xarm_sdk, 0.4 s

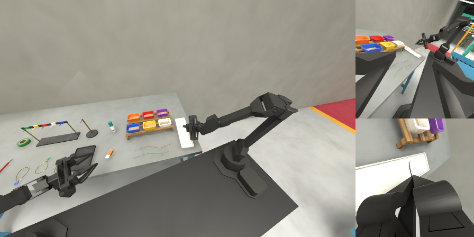R 350 -312 105, 77 1 -64, 63 -20 75, 0. L 236 194 228, 30 -95 -10, -95 -30 9, 66. Camera -131 -33 692, 67 -29 -68, -40 -92 0
right.set_servo_cartesian([349.8, -311.6, 105.2, 130.5, -9.1, 83.1])
right.set_gripper_position(0)
left.set_servo_cartesian([236.5, 194.3, 227.8, 138.7, -82.4, -31.2])
left.set_gripper_position(850)

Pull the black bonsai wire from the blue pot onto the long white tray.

right.set_servo_cartesian([310.6, -295.8, 55.4, 135.0, -7.3, 84.2])
left.set_servo_cartesian([236.6, 194.1, 228.0, 139.7, -82.3, -32.1])
